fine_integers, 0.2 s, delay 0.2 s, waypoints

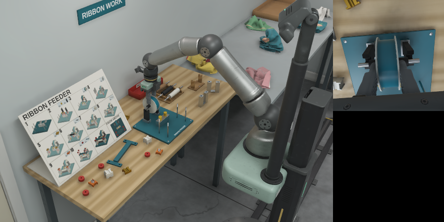R 635 29 126, 0 0 -100, 1 -100 0, 30. Base. Camera -328 1265 1174, 47 -67 -58, -81 -58 1
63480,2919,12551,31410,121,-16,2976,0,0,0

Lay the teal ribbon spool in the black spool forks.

63480,2919,12351,31329,70,79,2469,6,-86,0
